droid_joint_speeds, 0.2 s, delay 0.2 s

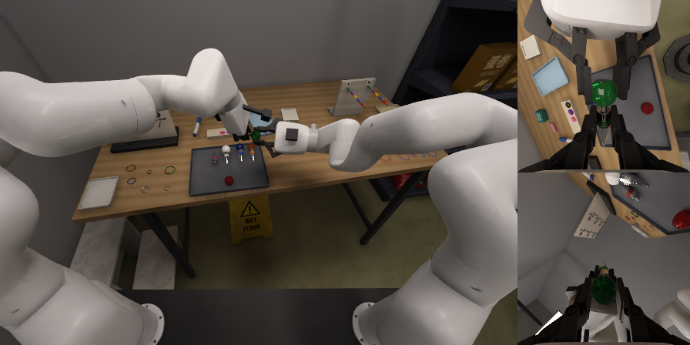R joints 36 11 -25 125 107 76 10, 546 -11 179, 18 98 -3, -81 13 -57, 33. L joints 29 1 0 109 5 48 -74, 550 44 195, 30 -24 -92, -93 15 -34, 19. Camera -24 0 644, 66 0 -75, -1 -100 0

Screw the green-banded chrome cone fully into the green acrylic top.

[-0.12, 0.01, 0.11, -0.01, -0.02, 0.01, 2.25, 1.00, 0.00, 0.00, 0.00, 0.00, 0.00, 0.00, 0.00, 1.00]
